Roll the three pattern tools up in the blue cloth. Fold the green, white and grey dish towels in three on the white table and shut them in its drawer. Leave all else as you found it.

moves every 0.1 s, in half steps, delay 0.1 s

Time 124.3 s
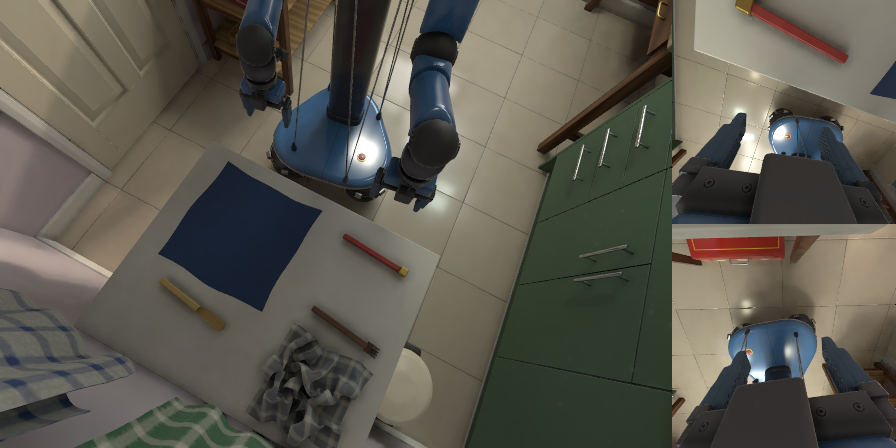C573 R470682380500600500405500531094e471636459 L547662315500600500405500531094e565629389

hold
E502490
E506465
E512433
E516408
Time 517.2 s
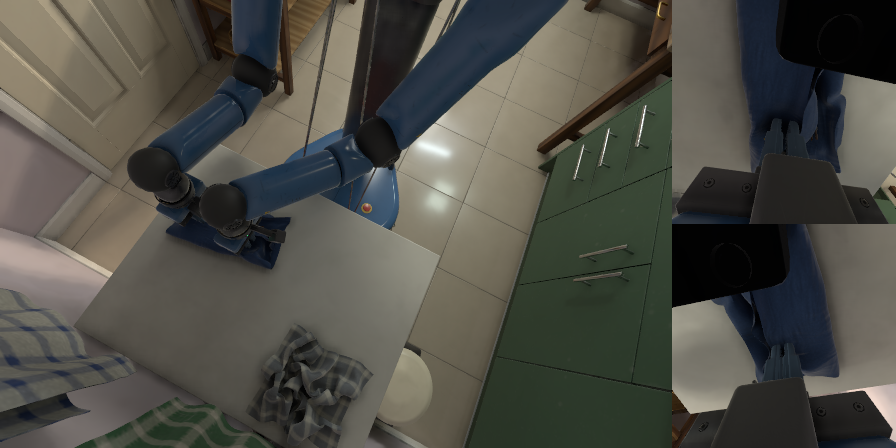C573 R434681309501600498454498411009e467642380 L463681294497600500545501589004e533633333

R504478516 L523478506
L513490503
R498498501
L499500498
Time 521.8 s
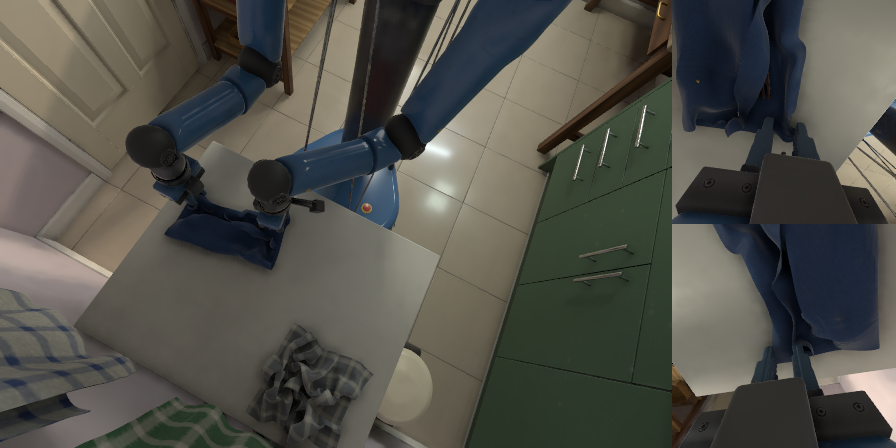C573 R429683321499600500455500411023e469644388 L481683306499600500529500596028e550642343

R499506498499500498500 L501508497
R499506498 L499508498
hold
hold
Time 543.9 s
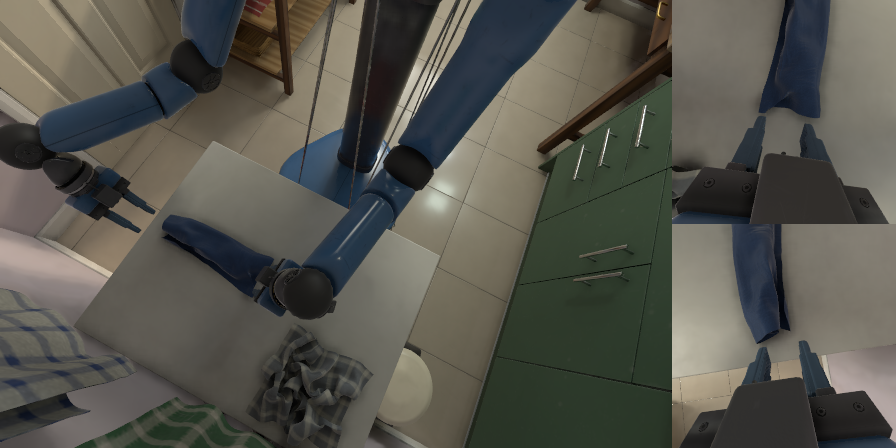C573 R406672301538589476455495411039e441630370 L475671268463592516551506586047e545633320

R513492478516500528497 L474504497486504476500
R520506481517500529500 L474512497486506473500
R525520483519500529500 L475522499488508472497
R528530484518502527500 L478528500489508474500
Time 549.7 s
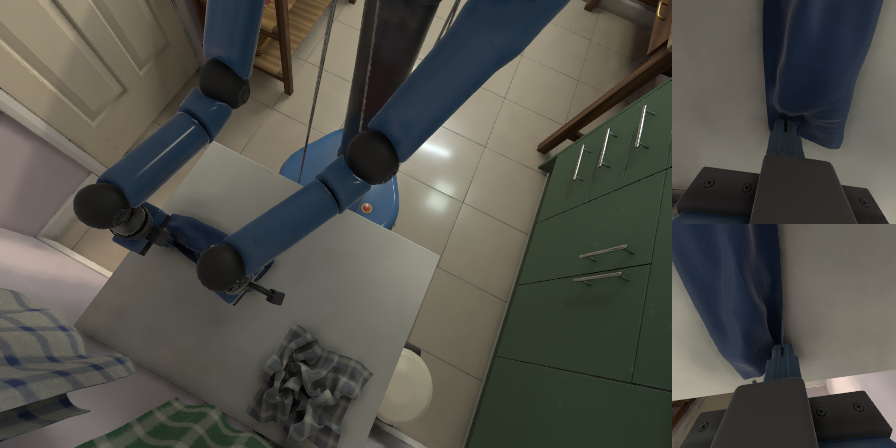C573 R415683293500600500455499411002e454632362 L465684268500600499560500580002e527622318

R506460512491500505500 L505456511492492506500
R510452520489500505500 L509446518490490507500
R514450529489500505500 L512448528490488507500
R515454535491500505500 L515452535489486505500
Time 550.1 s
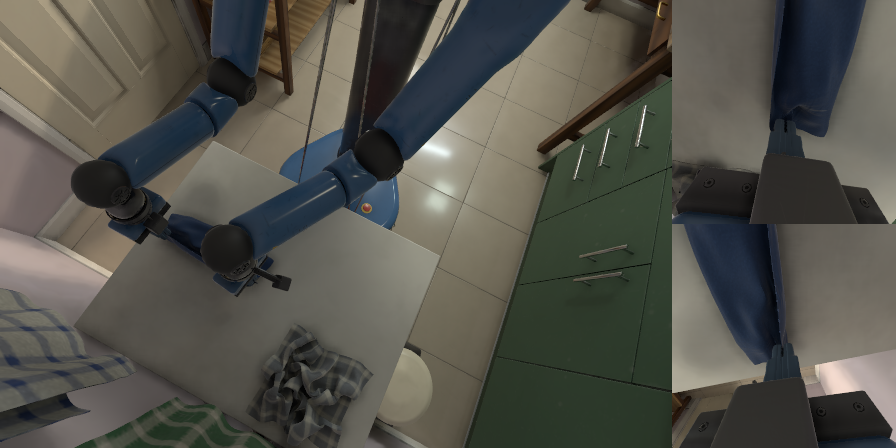C573 R416674296496600492455491411002e457635367 L466674271495600493554509583002e531627323

R517458538491500505500 L517458538491486505500
R516462541491500505500 L516462541492488506500
R517474547489500505500 L519472546490492507500
R520484553489500505500 L520484553489496505500
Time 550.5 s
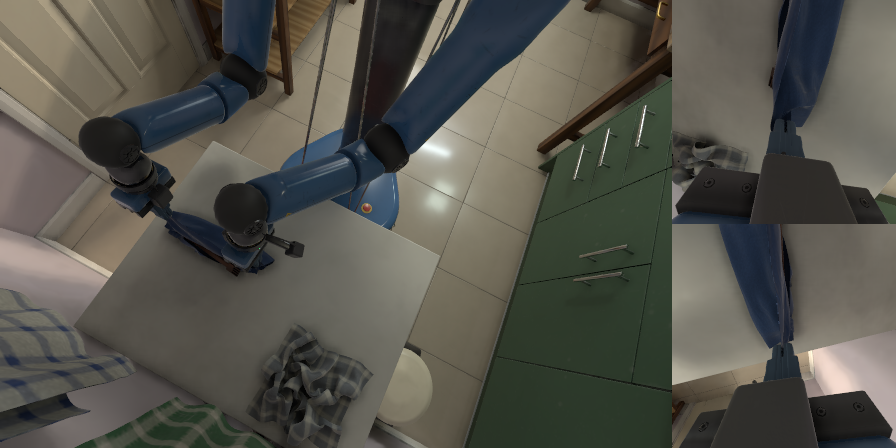C573 R420665305492598485456483412002e461640376 L470665280491598485545518587002e536633330

R521494554489500505500 L519494555491498505500
R519500555491502505500 L517500556491498505500
R517512556495500503500 L515512555495500503500
R514522554 L514524554
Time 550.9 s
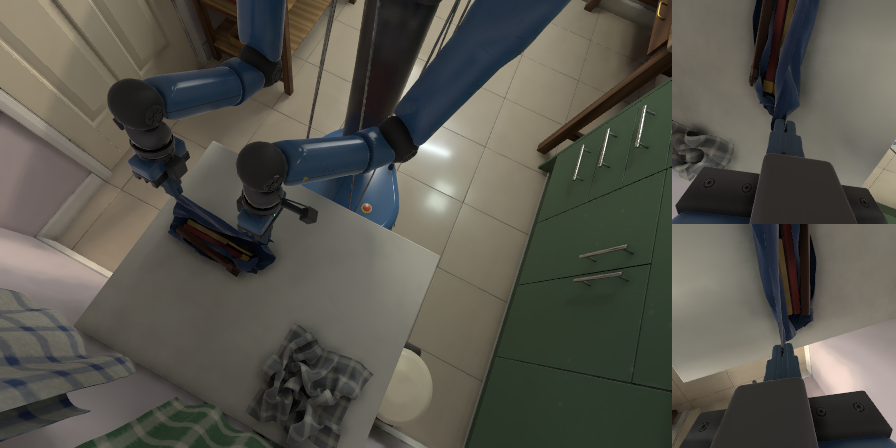C573 R424664318488597477456474414002e468644389 L474664293488597477543526587002e544639340

R512534550504500498500 L512534550502500499500
R510540546505502497500 L510540546505500497500
R510542546507500496500 L510542546509500495500
R510544546509500495500 L510544546509500495500
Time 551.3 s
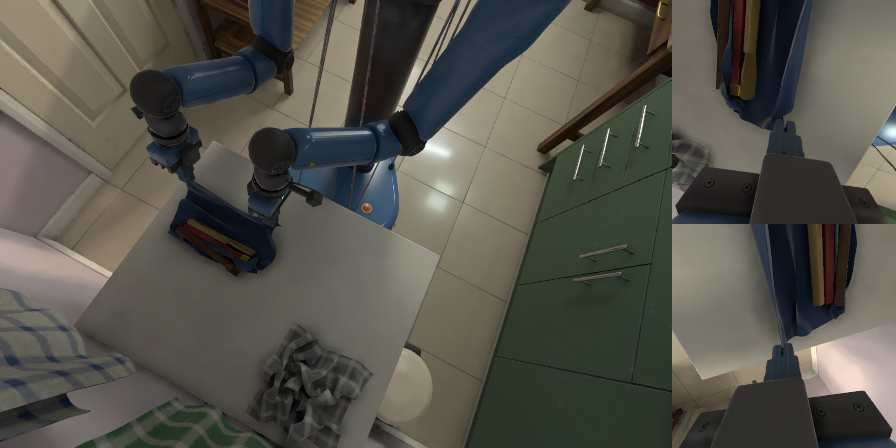C573 R427672329489597479456477413002e475646400 L477672304489597479544523587002e551643346

R508544547511500495500 L506544548509500495500
R506540548511500495500 L506540548511500495500
R509530554511500495500 L509530554513500494500
R511522557509500495500 L511520557511500495500
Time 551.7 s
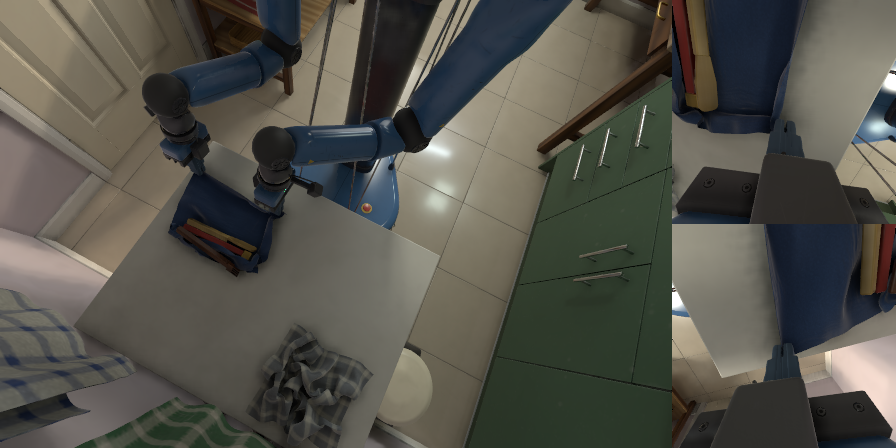C573 R429681340494599487455486412002e479647406 L478681315493599487544515588002e554644349

R508512547507500496500 L509512549508500498500
R508504534505500497500 L508506534506500499500
R505502518 L506502517
hold
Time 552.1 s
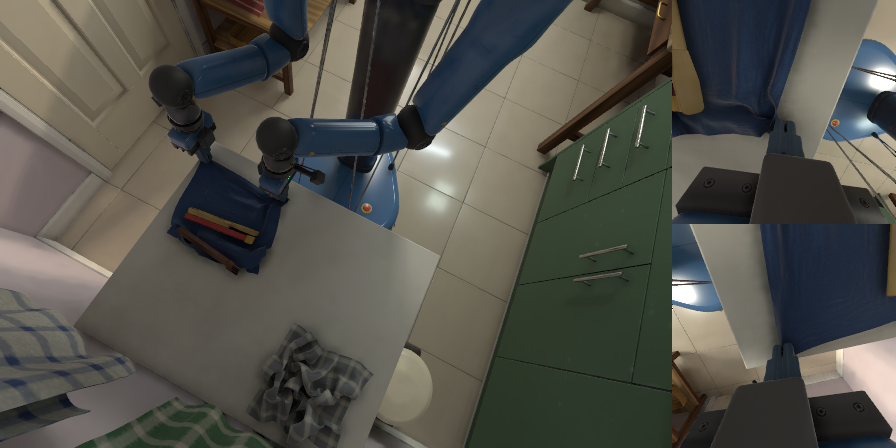C573 R431683349496600491455491411002e484647411 L480684324495600492545509589002e557645352

R500500500
hold
hold
R501500502502500499510 L500500500499500498510
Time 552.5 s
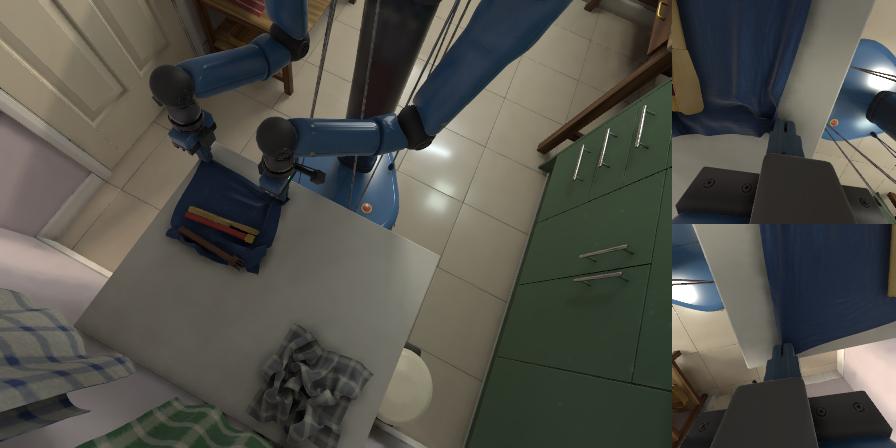C573 R431684349496600492455491411002e484647411 L480684324495600492545509589002e557645352

R501500502503500501511 L501500502501500497511
R501500502503500501500
R503500505 L502502504502502499500
R503500510502500499500 L504500507
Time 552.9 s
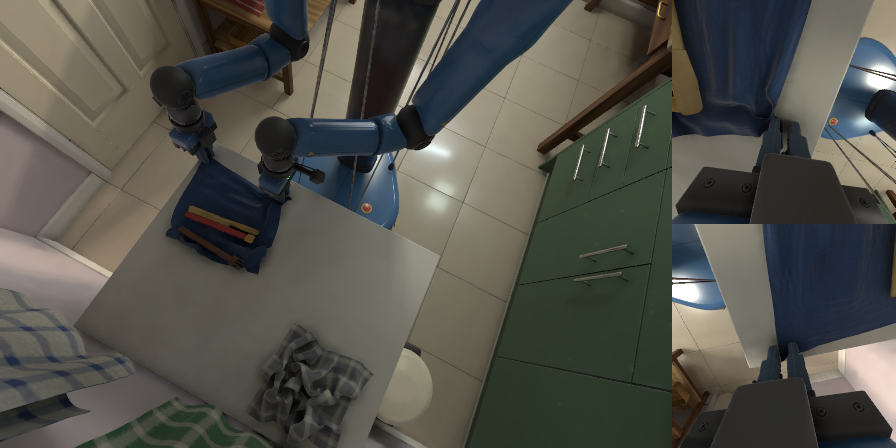C573 R431684350496600493455493411013e484647411 L480684324497600493545508589013e556645352

R505500513 L506500512
R508498516 L509500518
R512498519 L510498520
R513496521 L511494521
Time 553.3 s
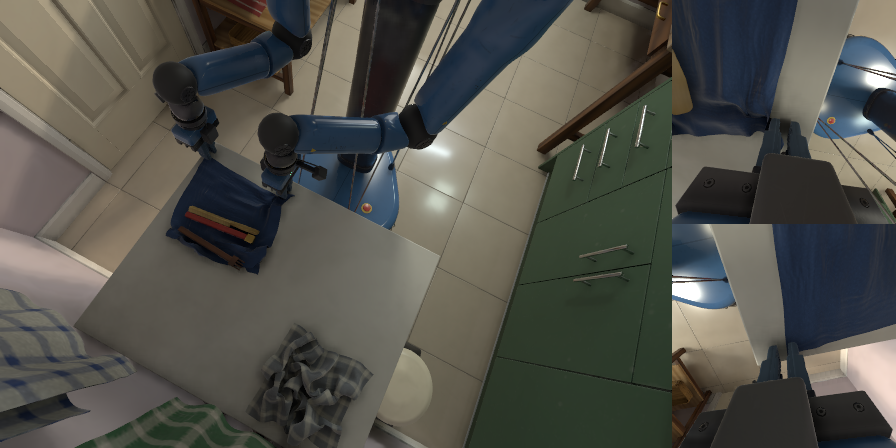C573 R432684353497600494455493411013e486646413 L482684328497600493546507589013e558645352

R512488519498500501500 L512490519
R513470509491500505500 L512470510493500504500
R513452495484500508503 L510452497488500506503
R511454472486500507500 L506452477490500507500
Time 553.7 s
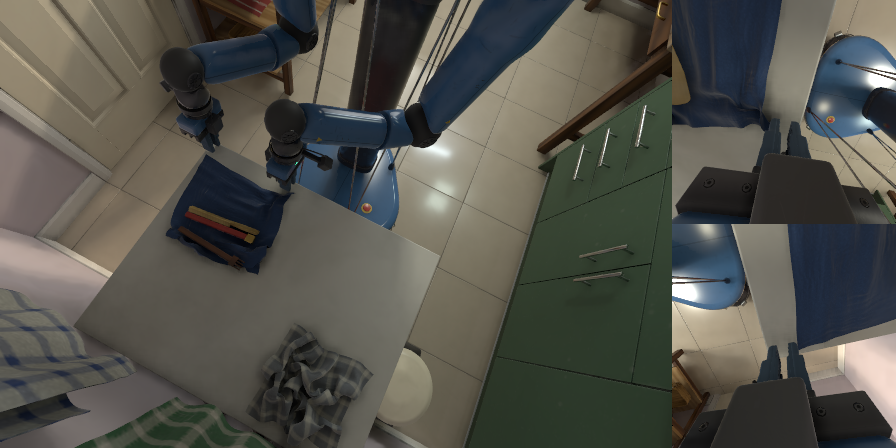C573 R435680356495599491455490411013e490646417 L484680330496599491545510589013e561646354

R507466447491502505505 L503462458494500505505
R504484424498502501500 L498478438498500505500
R501500412504502496508 L495492428502500504507
R501506408506502495500 L493496425503500505500
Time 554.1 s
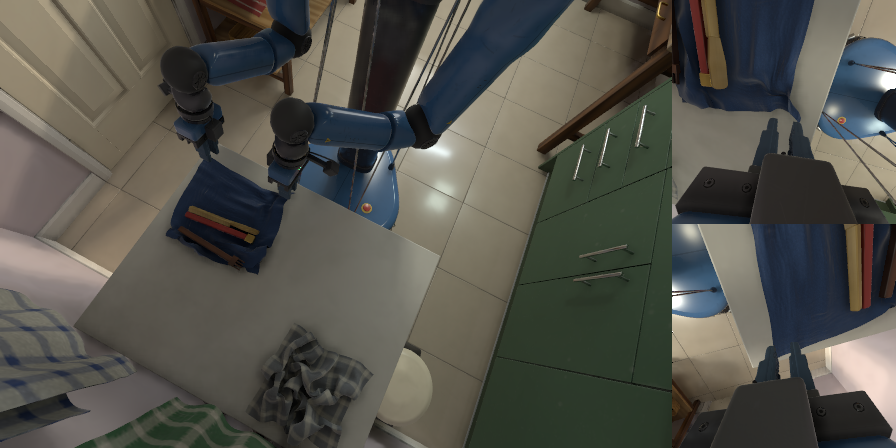C573 R437673343491598485454482413021e485646414 L485672320490599486545517588020e560645353

R501504408507504496500 L494496427503502505503
R502502411505504497500 L497496428504502504500
R502502411504502496505 L497496428504500504503
R501502410504502496500 L496496426502500504500
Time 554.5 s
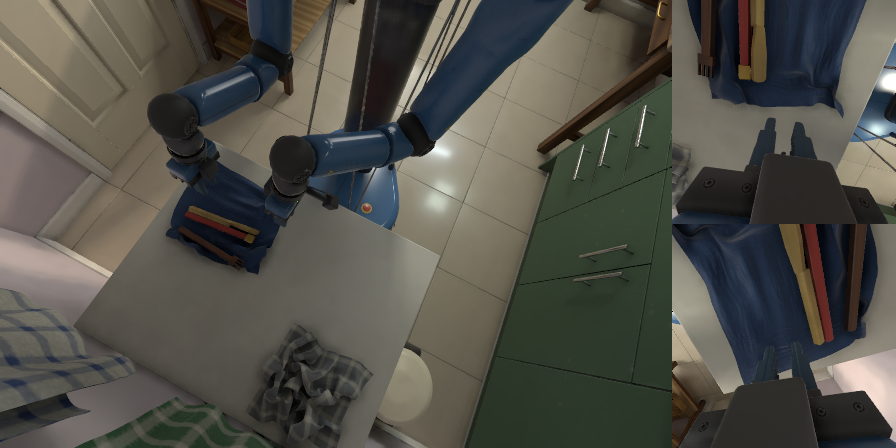C573 R437674325494599490452488413021e474646396 L484671305487599489545515588023e556644347

R501502408505502497503 L494496427502500504503
R501504410505502497500 L494494427503500505500
R501502412504504496500 L495494428503502505500
R501500430504504496500 L498496443502502504500
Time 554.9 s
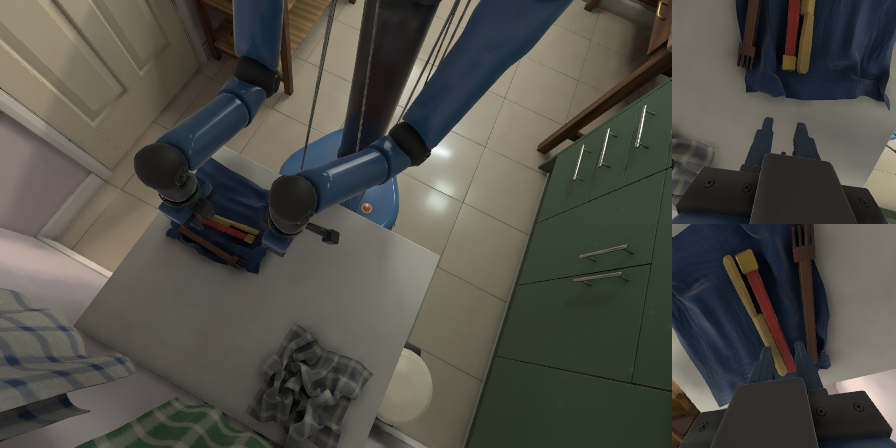C573 R437675304496600495450494413029e468641378 L483671289484598492545515588029e551642339

R503500452 L498496461501500502500
R501500475500500500500 L497498481501500502500
L500498496
hold
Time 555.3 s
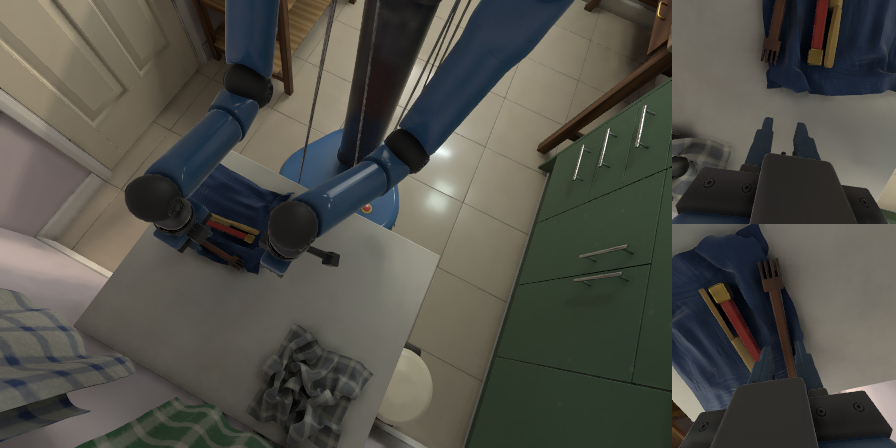C573 R437675292498600497449497414029e465637367 L482670279482598494545514588029e549639333

hold
hold
hold
R512504492502500499500
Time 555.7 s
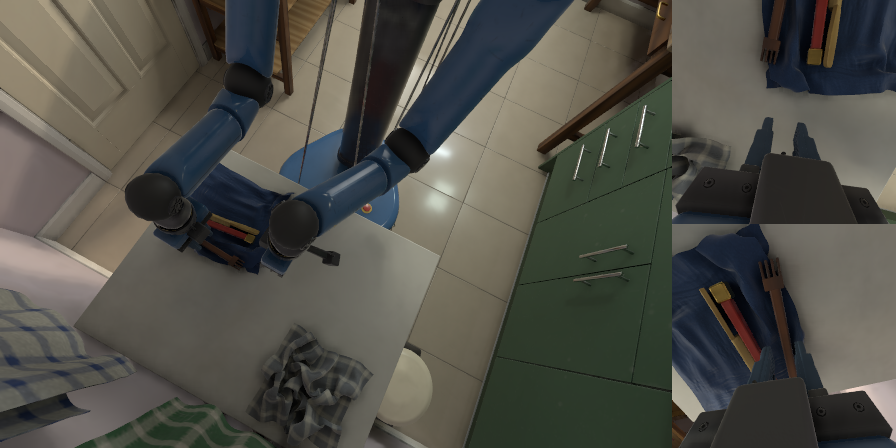C573 R437675293498600497449497414029e465637367 L482670279482598494545514588029e549639333

R521510485504500498497
R529516481504500498500
R529522481504500498500
R517524489
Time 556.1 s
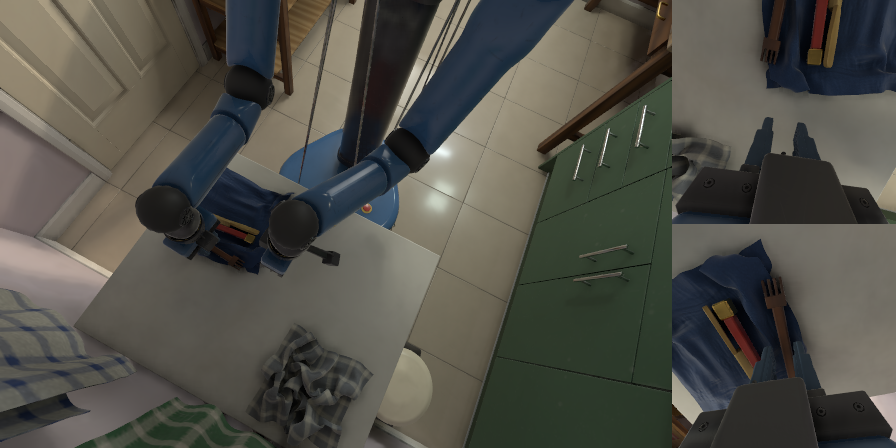C573 R442678289499600500449499414026e466636365 L482670279482598494545514588029e549639333

R505522497
R500518500
R500512500
R500506500
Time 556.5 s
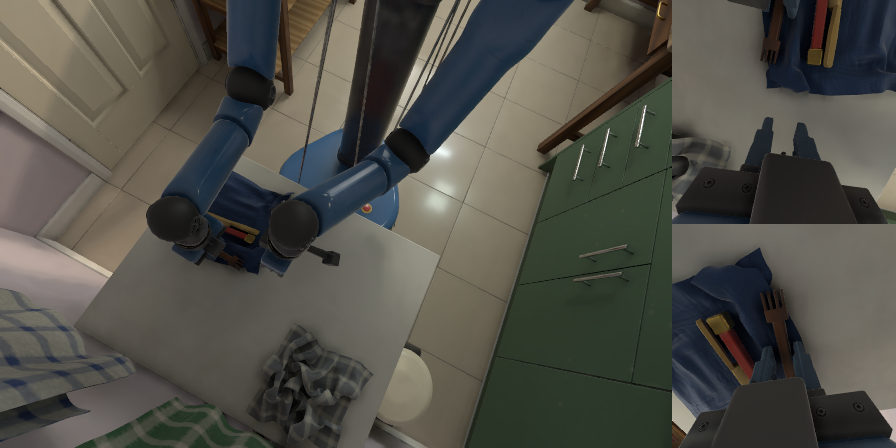C573 R444682288500600500449500414026e467635364 L482670279482598494545514588029e549639333

hold
hold
R501500502500500500495
hold
hold
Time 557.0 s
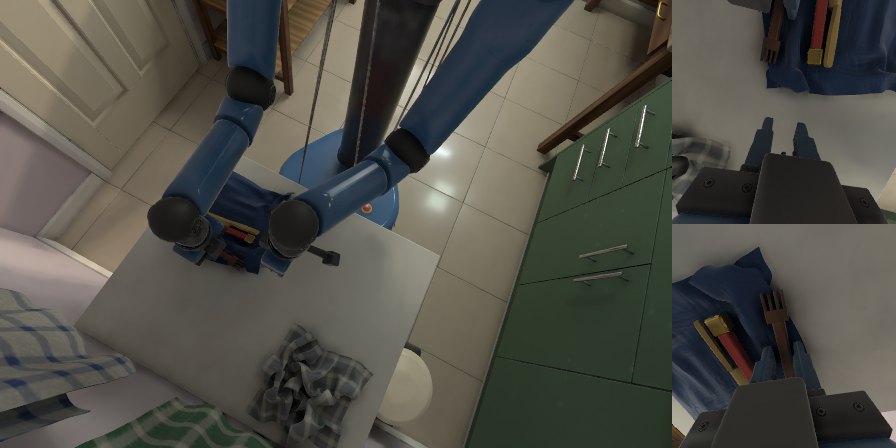C573 R444683288500600500449500414026e467635364 L482670279482598494545514588029e549639333

R500498500500500500495
hold
R500498500500500500495
hold
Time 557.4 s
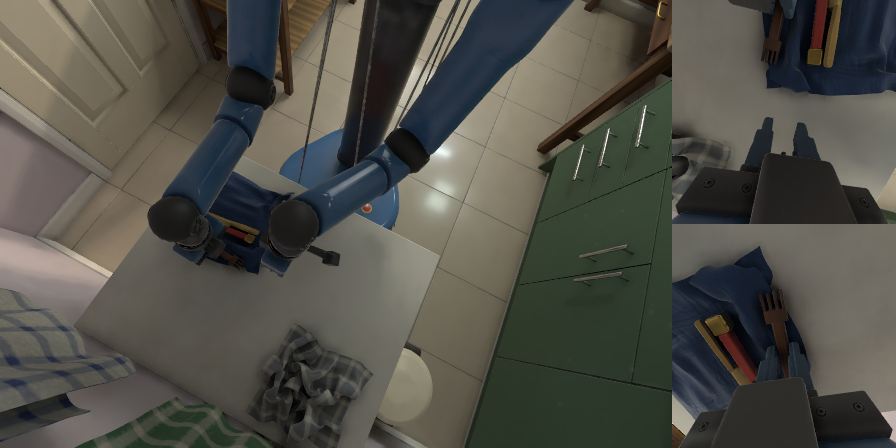C573 R444683288500600500449500414016e467635364 L482670279482598494545514588029e549639333

R500500500500500500496
hold
R500500500500500500496
R500500500500500500505
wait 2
R499486503497498499500
R501472506497496499500
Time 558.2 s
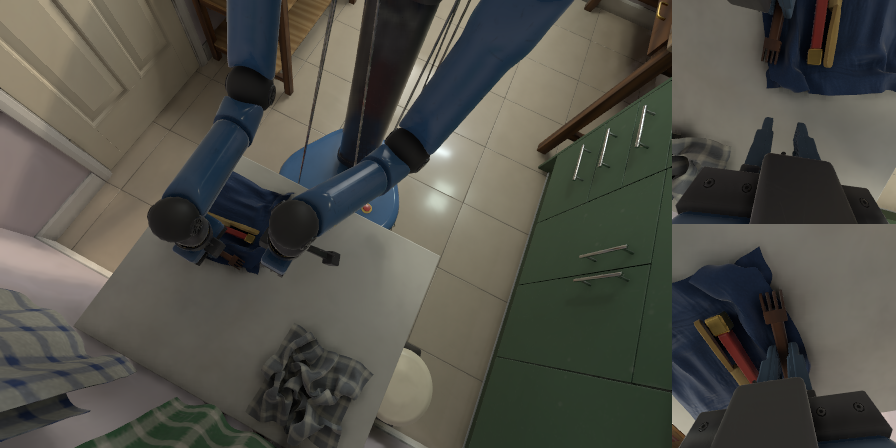C573 R444683288500600500449500414013e467635364 L482670279482598494545514588029e549639333

R505468520498492501500
R513470534496488502500
R519480546495486503500
R523492554496486502500
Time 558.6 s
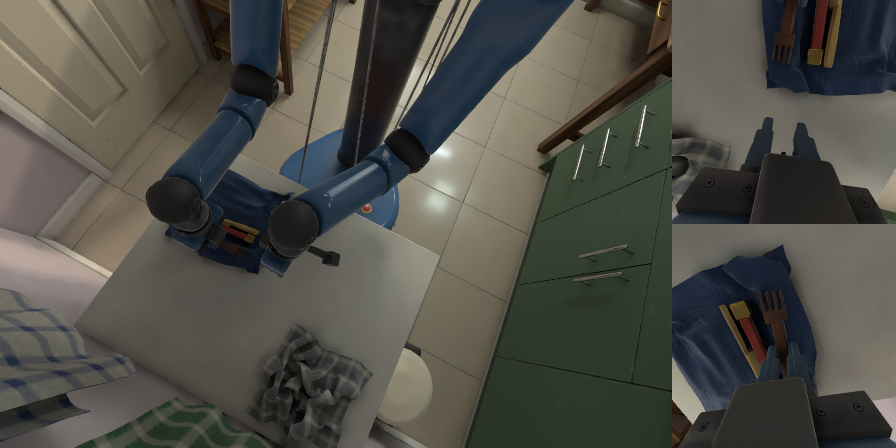C573 R445676294499600497455497411013e468638368 L482670279482598494545514588029e549639333

R523498558497486504500
R522500556499486503500
R520508548500488500500
R516514537504490498500
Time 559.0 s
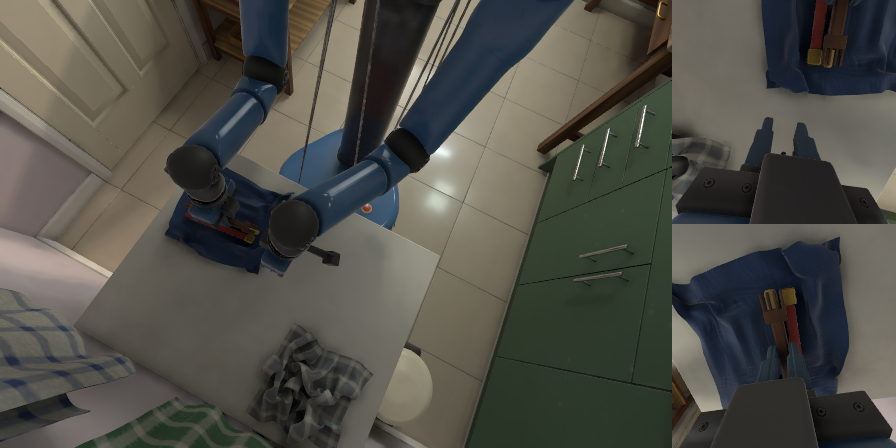C573 R450676306498600495465494406013e472643381 L482670279482598494545514588029e549639333

R510520524505494497500
R504522512507496496500
R502520504505498497500
R500516500
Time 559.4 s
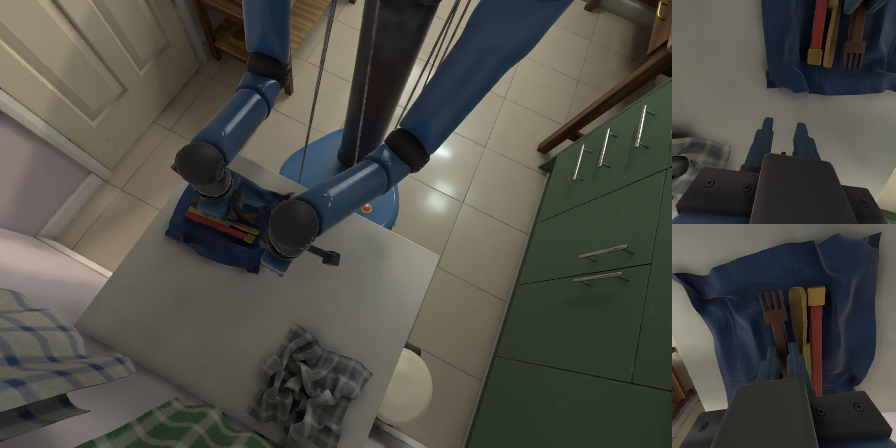C573 R452681311500600499469499405013e474644385 L482670279482598494545514588029e549639333

R500512500502500499500
R500508500
R500504500
hold
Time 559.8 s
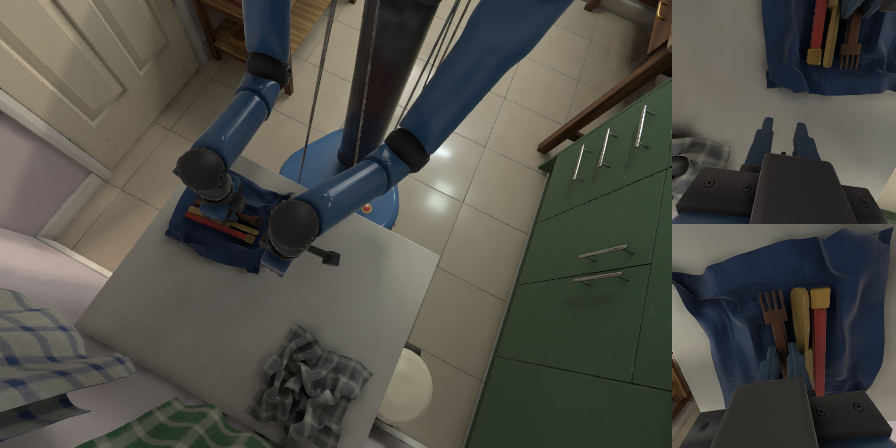C573 R452683311500600500469500405013e473644385 L482670279482598494545514588029e549639333

hold
R501500502500500500504
R501500502500500500510
R501502502500500500504
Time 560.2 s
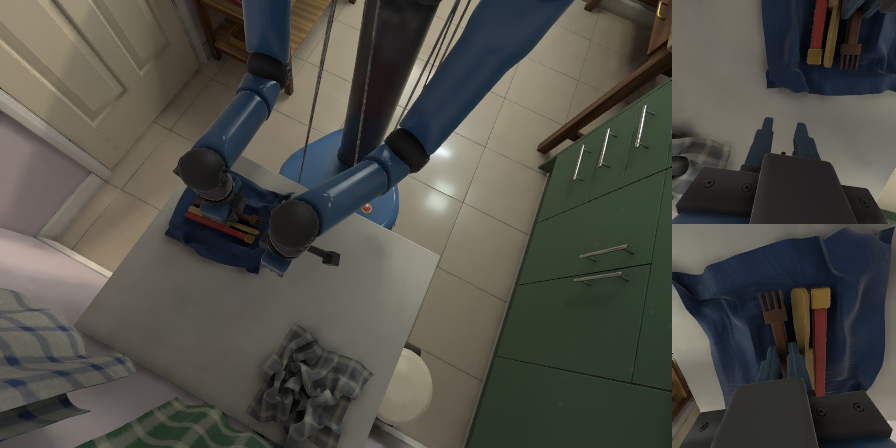C573 R452683311500600500469500405013e474644385 L482670279482598494545514588029e549639333

R503502501500500500508
R503500501
R501498502
hold
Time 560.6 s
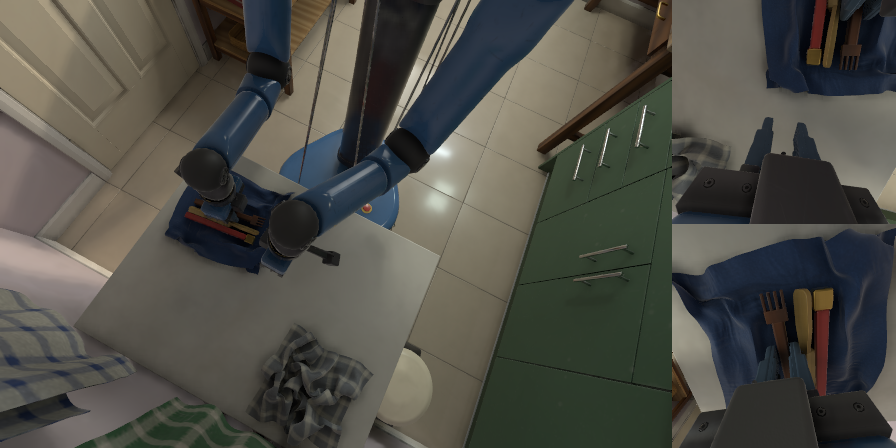C573 R453684311500600500469500405018e474644386 L482670279482598494545514588029e549639333

hold
R500498500
R500494500
R500478500495500503500
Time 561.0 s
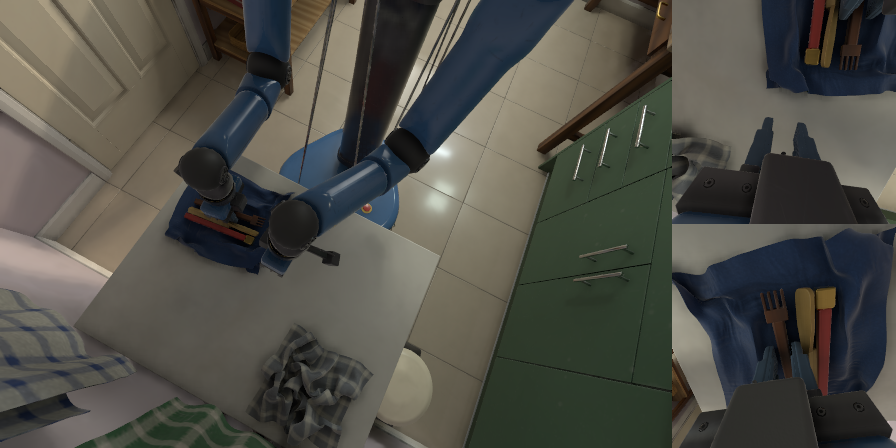C573 R452683311500600500469500405021e474644386 L482670279482598494545514588029e549639333

R496464500488500504500
R481464498488502504500
R463470494491504500503
R442480487494506496500
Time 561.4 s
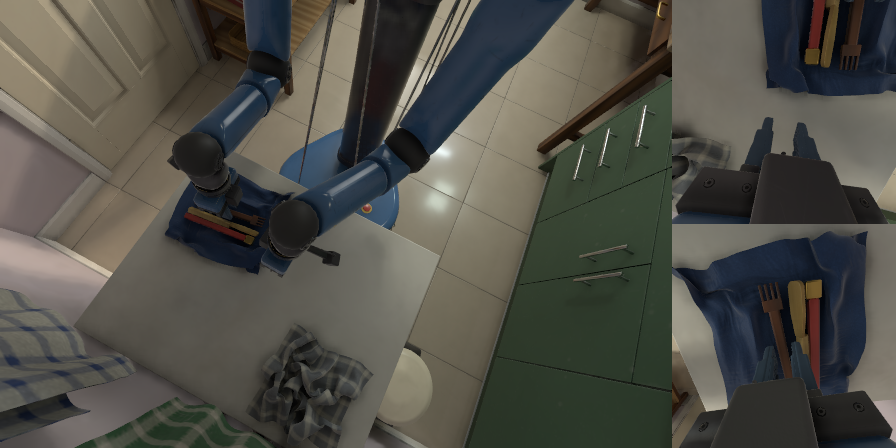C573 R450676311498600493469492405021e474645387 L482670279481598494545514588029e549639333

R425492484496508493505
R419496482498508492500
R419494482498508492500
R420494484498508492500
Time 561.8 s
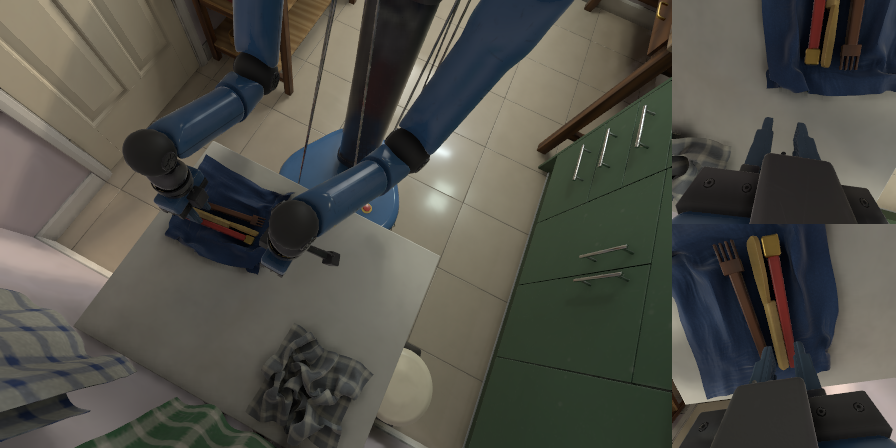C573 R435674308502600490463492407026e467642381 L482670279482598494545514588029e549639333

R420494484498508492504
R420494484496508493500
R426494486496508493500
R453496492498506496500
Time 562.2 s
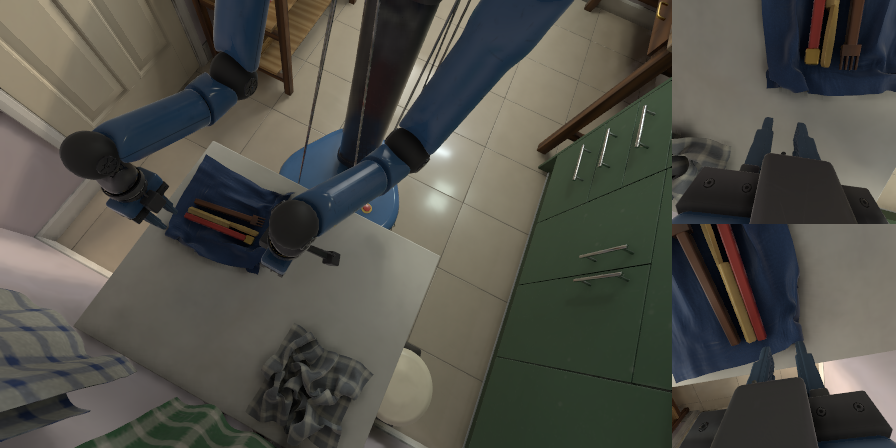C573 R415673304509599488457493410030e457638374 L482670279482598494545514588029e549639333

hold
hold
hold
hold
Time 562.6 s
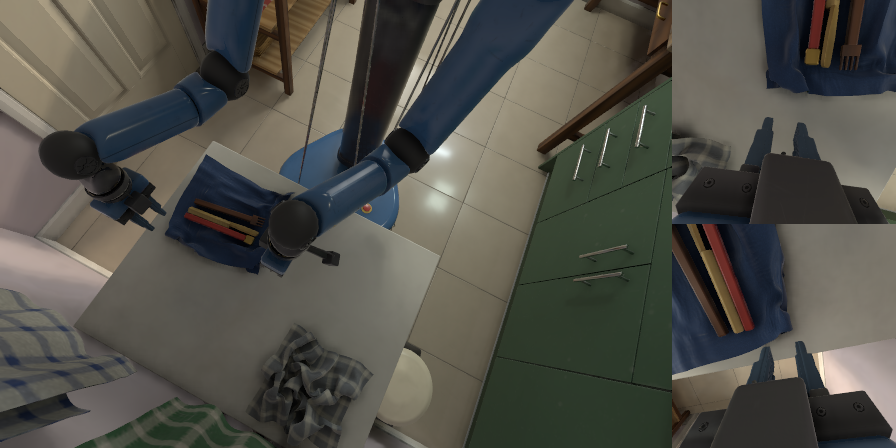C573 R412673303510599487455493411030e453636372 L482670279482598494545514588029e549639333

R515500504503498501500
R532500506504496503497
R551498512504494504500
R566498516507492505500
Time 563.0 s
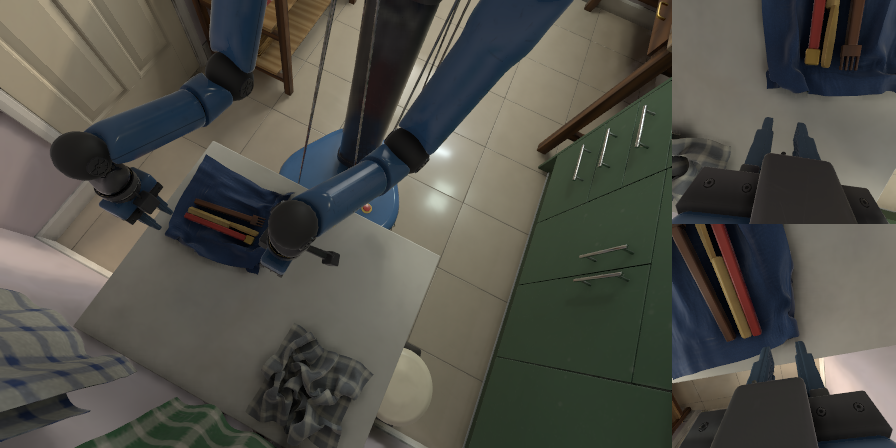C573 R415673304509599489456494410030e455637372 L482670279482598494545514588029e549639333

R571498516508492507500
R569500517508492507496
R559502515507492505500
R535502507
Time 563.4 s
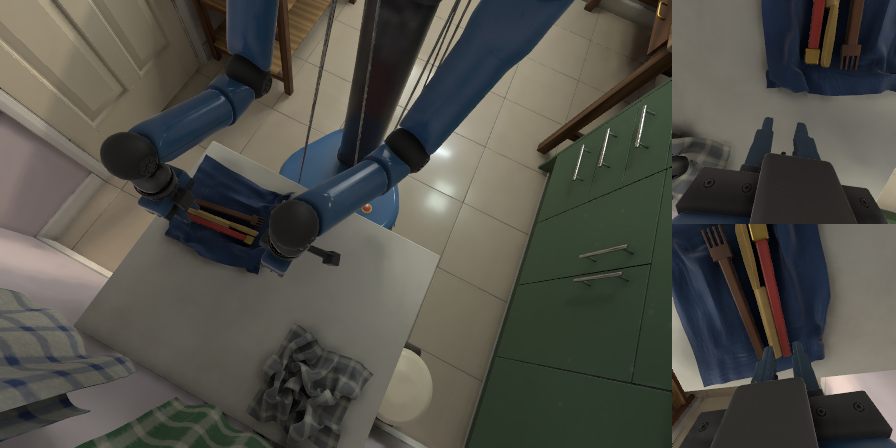C573 R432673308503600495463497407023e464640377 L482670279482598494545514588029e549639333

hold
hold
hold
hold
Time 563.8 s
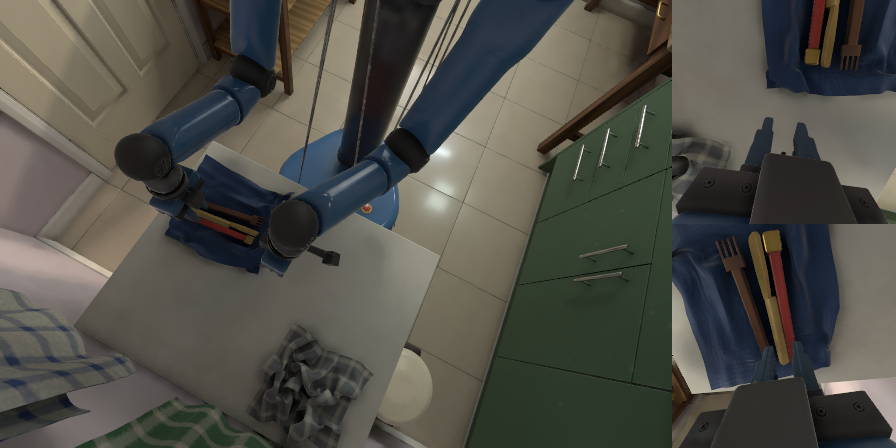C573 R434673308503600496464498407023e466641378 L482670279482598494545514588029e549639333

R509504504499498503500
R521506507497496504497
R534510510498494505500
R539512511498494505500
